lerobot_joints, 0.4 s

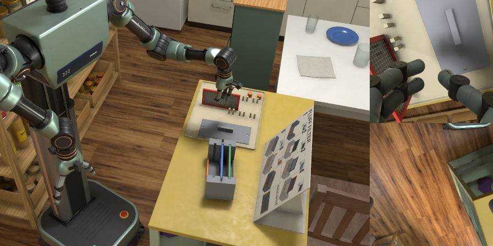R joints -30 139 132 -75 36 138, 371 -325 1142, 0 0 -100, 0 100 0, 126, tips 0 -75 146, 12 74 147, -12 74 147. L joints 16 32 91 26 -107 86, 486 448 1016, 0 11 -99, -4 -99 -11, 14, tips 0 16 145, 12 -15 147, -12 -15 147. Torso joints 886. Base. Camera 1121 -888 2288, -38 61 -70, 83 55 4
{"right_j1.pos": -30.5, "right_j2.pos": 139.0, "right_j3.pos": 131.5, "right_j4.pos": -74.9, "right_j5.pos": 35.7, "right_j6.pos": 137.9, "right_grip.pos": 100, "right_thumb_x.pos": 0.0, "right_thumb_y.pos": -74.9, "right_thumb_z.pos": 145.6, "right_index_x.pos": 11.5, "right_index_y.pos": 73.6, "right_index_z.pos": 146.7, "right_middle_x.pos": -11.5, "right_middle_y.pos": 73.6, "right_middle_z.pos": 146.7, "left_j1.pos": 16.1, "left_j2.pos": 32.4, "left_j3.pos": 90.8, "left_j4.pos": 26.0, "left_j5.pos": -106.6, "left_j6.pos": 86.1, "left_grip.pos": 11, "left_thumb_x.pos": 0.0, "left_thumb_y.pos": 16.0, "left_thumb_z.pos": 145.3, "left_index_x.pos": 11.5, "left_index_y.pos": -15.3, "left_index_z.pos": 146.5, "left_middle_x.pos": -11.5, "left_middle_y.pos": -15.3, "left_middle_z.pos": 146.8, "t1.pos": 885.8, "forward.pos": 0.0, "left.pos": 0.0, "turn_left.pos": 0.0}

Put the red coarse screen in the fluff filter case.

{"right_j1.pos": -30.6, "right_j2.pos": 139.1, "right_j3.pos": 131.4, "right_j4.pos": -74.8, "right_j5.pos": 35.6, "right_j6.pos": 137.8, "right_grip.pos": 100, "right_thumb_x.pos": 0.0, "right_thumb_y.pos": -74.9, "right_thumb_z.pos": 145.6, "right_index_x.pos": 11.5, "right_index_y.pos": 73.6, "right_index_z.pos": 146.8, "right_middle_x.pos": -11.5, "right_middle_y.pos": 73.6, "right_middle_z.pos": 146.8, "left_j1.pos": 7.5, "left_j2.pos": 48.0, "left_j3.pos": 88.2, "left_j4.pos": 41.2, "left_j5.pos": -98.2, "left_j6.pos": 104.0, "left_grip.pos": 12, "left_thumb_x.pos": 0.0, "left_thumb_y.pos": 16.6, "left_thumb_z.pos": 145.3, "left_index_x.pos": 11.5, "left_index_y.pos": -15.0, "left_index_z.pos": 146.4, "left_middle_x.pos": -11.5, "left_middle_y.pos": -15.2, "left_middle_z.pos": 146.8, "t1.pos": 885.8, "forward.pos": 0.0, "left.pos": 0.1, "turn_left.pos": 0.0}
